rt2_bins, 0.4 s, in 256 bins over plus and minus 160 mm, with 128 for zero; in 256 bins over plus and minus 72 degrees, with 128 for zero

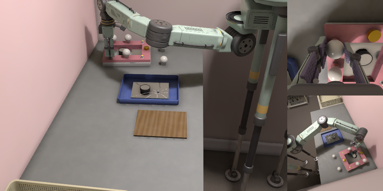R 821 -114 76, 0 0 -100, 12 -99 0, 35. Base. Camera 433 1373 860, 12 -81 -57, -99 -14 -2

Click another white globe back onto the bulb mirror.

0 128 128 109 128 128 128 200 128 128 128
